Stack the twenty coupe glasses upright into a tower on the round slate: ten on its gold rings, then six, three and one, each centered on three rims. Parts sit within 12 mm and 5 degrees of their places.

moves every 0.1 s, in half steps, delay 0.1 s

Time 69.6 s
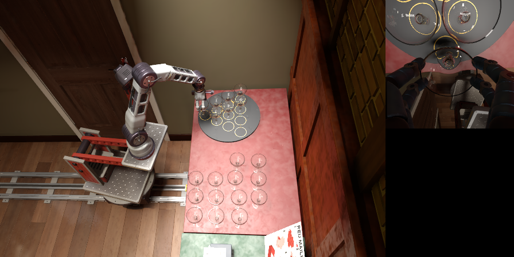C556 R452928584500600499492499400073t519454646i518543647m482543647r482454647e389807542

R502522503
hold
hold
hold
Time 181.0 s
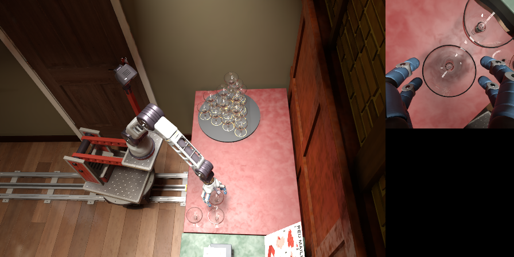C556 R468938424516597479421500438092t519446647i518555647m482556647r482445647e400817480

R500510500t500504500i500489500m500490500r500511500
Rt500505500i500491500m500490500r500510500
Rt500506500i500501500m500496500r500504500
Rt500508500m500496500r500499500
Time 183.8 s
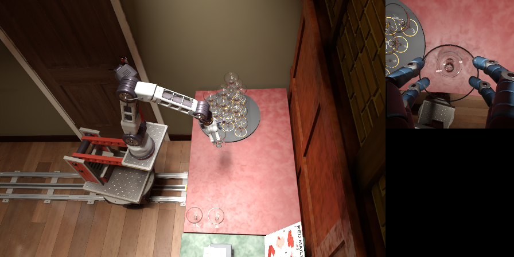C556 R477893498526597500504499400075t519453647i518544647m482540647r482456647e374800513

R516454597503458500500
R521458601502458499500
R525464605500460500500
R532470608500460500500
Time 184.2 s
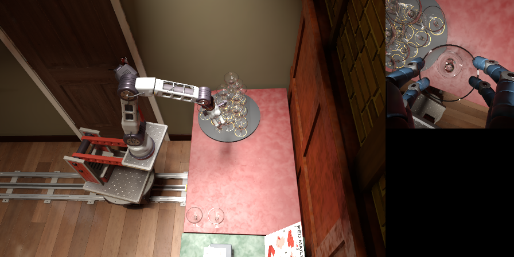C556 R481883521525597509536499407075t519453647i518544647m482540647r482456647e374800517

R537476608501460502500
R543482606503462500500
R546486606503464500500
R548488605502466499500
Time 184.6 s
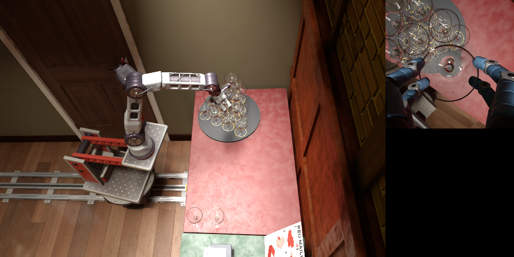C556 R488879543521597515559500420075t519453647i518544647m482540647r482456647e382802521

R548490605502470499500
R543490596502474499500
R536494581500480500500
R526500556502488499500
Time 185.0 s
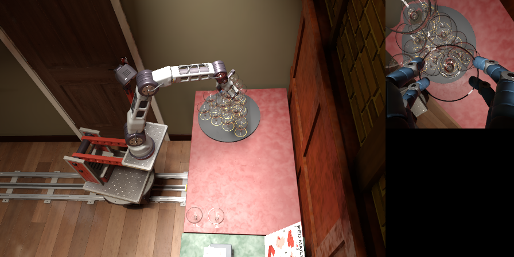C556 R497877563517597519575500433075t519453647i518544647m482540647r482456647e394807528

R514510530
R505512509
hold
R500502500
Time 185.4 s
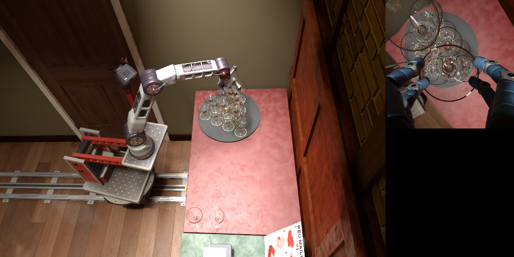C556 R500878569517597520577500436075t519453647i518544647m482540647r482456647e399810531

hold
R500500500
hold
R501508502
R502516503
R502520503
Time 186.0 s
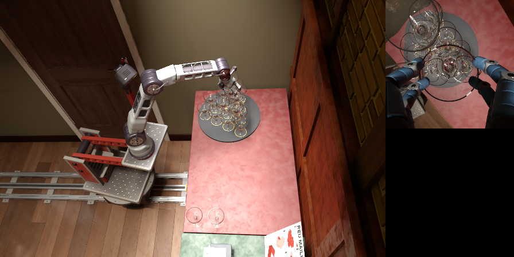C556 R500880569517596520577500436075t519453647i518544647m482540647r482456647e399810531

R500512503
R498506501
hold
hold
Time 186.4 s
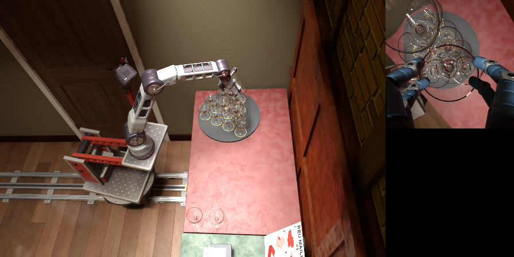C556 R500882569517596520577500436075t519453647i518544647m482540647r482456647e400810531

R500502500t499507500i501487499m501490499r501514499
Rt500502500i500496500m500496500r500505500
Rt500499500i500501500m500501500r500499500
hold
Rt500499500m500501500r500499500
Rt500499500i500501500r500499500
Rt500497500i500503500m500503500r500497500
Rt500493500i500507500m500508500r500492500
Rt500490500i500510500m500513500r500490500
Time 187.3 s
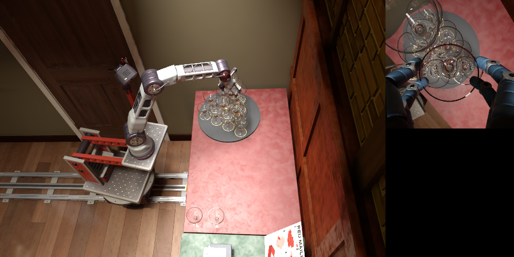C556 R500882569517596520577500436082t519450647i518548647m482544647r482453647e400810531

R500496500t499490500i500511500m500515500r500489500
R500486500t499490500i500511500m500514500r500489500
R500474497i500508500r500492500
R498460484500502500500t500498500
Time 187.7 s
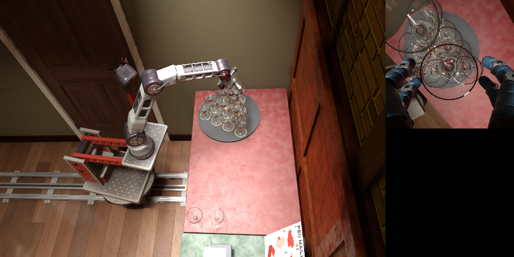C556 R500881569517596520577500436108t518437647i518560647m482560647r482440647e400810531

R495456461500506500500
R487470429500514500500
R483492401498520501500
R477504388498524501500
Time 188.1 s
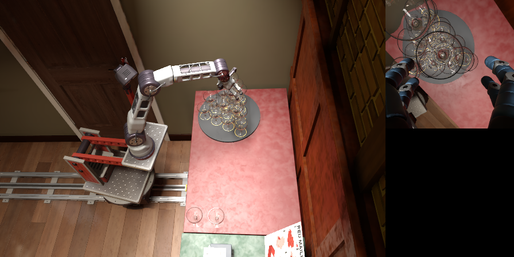C556 R498874559518596519573500431111t518436647i518563647m482563647r482437647e396808528

R479508387500526500500
R477510388500528500500
R480512388500530500500
R478516389498530501500
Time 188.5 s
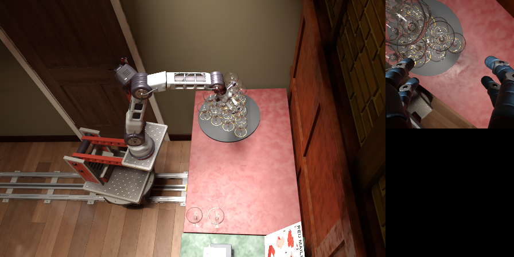C556 R495875539521596516561500421111t518436647i518563647m482563647r482437647e388804521

R479520389498532501500
R477526391498532501500
R480530391500534500500
R479536394498534501500
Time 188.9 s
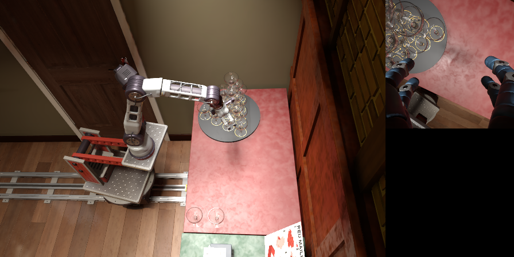C556 R490880514524597511540501408111t518436647i518563647m482563647r482437647e383802515

R481540395498534501500
R480544398497534500500
R479546397499536498500
R480546398500536500500
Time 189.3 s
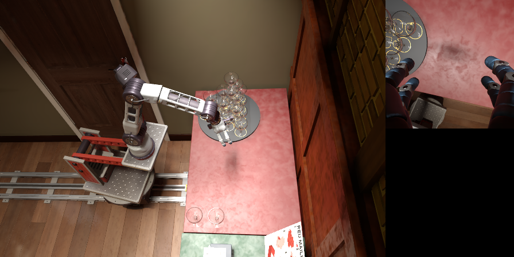C556 R486888493526597505516500401111t518436647i518563647m482563647r482437647e382802511

R480546398498536501500
R480546398498536501500
R480544398497536500500
R482546397497534500500
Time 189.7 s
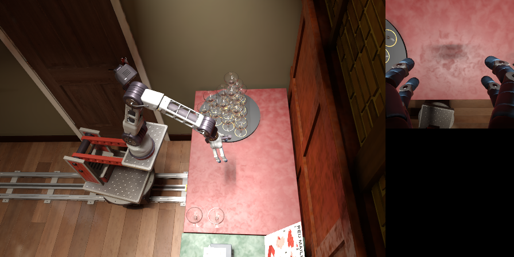C556 R482898472526597498491501400111t518436647i518563647m482563647r482437647e383803506

R480544398498534501500
R480546398500534500500
R480546398499534498500
R480546398497532500500
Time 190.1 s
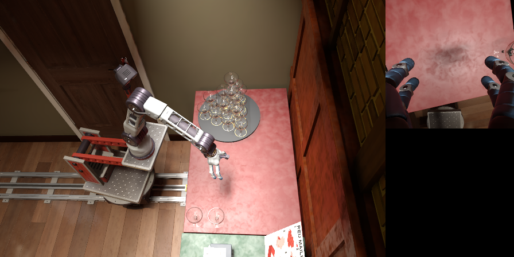C556 R478907451525597492468501405111t518436647i518563647m482563647r482437647e388806498

R482546397498532501500
R482546397498532501500
R480546398500530500500
R480546398499528498500
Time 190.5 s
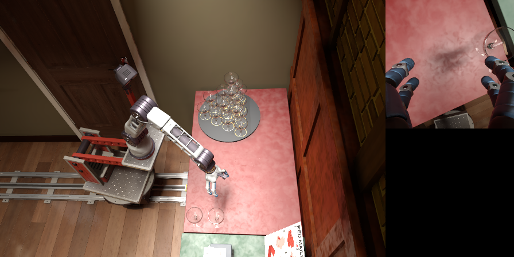C556 R474916430522597487448500415111t518436647i518563647m482563647r482437647e393810488

R480546398499526498500
R482546400498524501500
R483542404498522501500
R487536419498516501500
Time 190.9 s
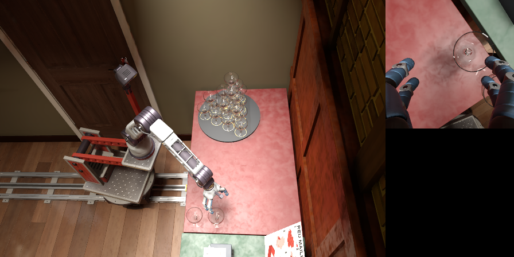C556 R470925410519597483433500425111t518436647i518563647m482563647r482437647e397817476

R489528437499512498500
R492520458
R494512474
R498504488498500501500
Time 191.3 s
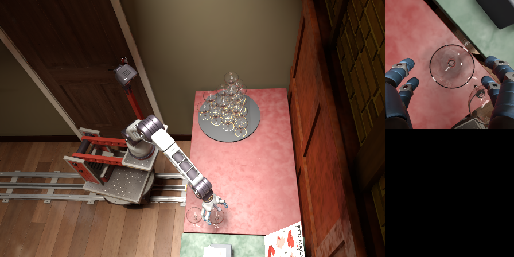C556 R468931398518597482428501430111t518436647i518563647m482563647r482437647e399823468

hold
hold
hold
R498514501t500503500i500498500m500499500r500501500
R500528503t500507500i500495500m500495500r500505500
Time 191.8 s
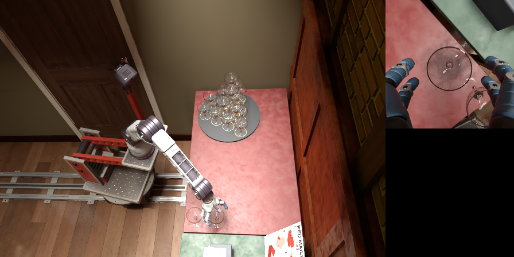C556 R468931397518597481428500430111t518436647i518563647m482563647r482437647e400824467

R500540503t500510500i500491500m500492500r500508500
R500536500t500510500i500490500m500490500r500510500
R500530500t500507500i500489500m500489500r500511500
R500520500t500505500i500489500m500489500r500511500
